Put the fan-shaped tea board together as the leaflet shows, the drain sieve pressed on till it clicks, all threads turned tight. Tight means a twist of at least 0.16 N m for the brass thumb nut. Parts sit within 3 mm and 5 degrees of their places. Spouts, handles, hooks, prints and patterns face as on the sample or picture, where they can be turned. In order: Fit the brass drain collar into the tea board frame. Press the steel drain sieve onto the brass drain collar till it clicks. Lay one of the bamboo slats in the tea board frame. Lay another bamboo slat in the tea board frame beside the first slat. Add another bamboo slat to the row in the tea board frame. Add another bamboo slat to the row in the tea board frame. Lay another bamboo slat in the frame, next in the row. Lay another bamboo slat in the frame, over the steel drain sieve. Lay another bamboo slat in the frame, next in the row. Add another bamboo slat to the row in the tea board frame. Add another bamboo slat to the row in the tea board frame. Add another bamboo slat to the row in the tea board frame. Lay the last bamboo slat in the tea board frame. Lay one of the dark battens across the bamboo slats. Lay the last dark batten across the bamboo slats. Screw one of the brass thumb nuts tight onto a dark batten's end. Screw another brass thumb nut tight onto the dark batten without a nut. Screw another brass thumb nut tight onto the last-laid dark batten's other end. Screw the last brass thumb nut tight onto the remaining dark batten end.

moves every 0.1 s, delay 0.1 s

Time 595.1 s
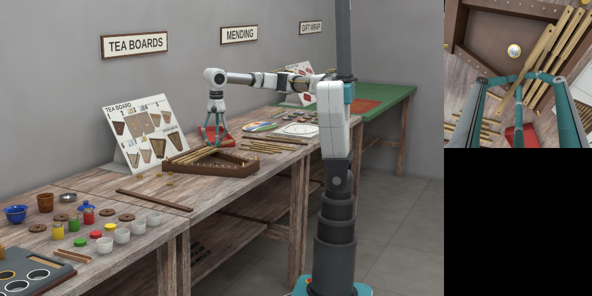C515 R492645818500600500416500555020t500494699i517513700m483513700e569582861

R484513481500497500500
R493512490
R498508496
hold
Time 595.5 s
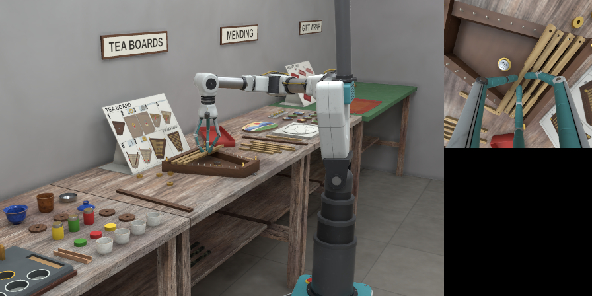C515 R485649810500600500413500549020t500494699i517513700m483513700e561584856

hold
hold
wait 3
R501500499
R501501499501501500500
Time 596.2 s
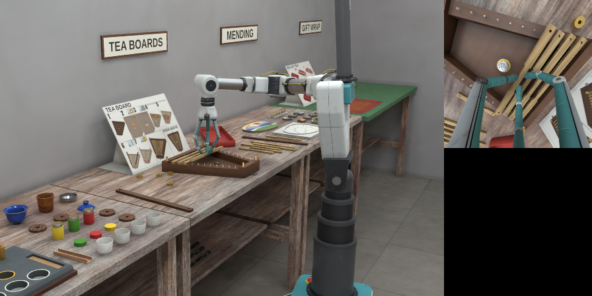C515 R485650810500600499413500549020t500494699i517513700m483513700e561585856

R501503499
R501504499
R500504499
R501504499
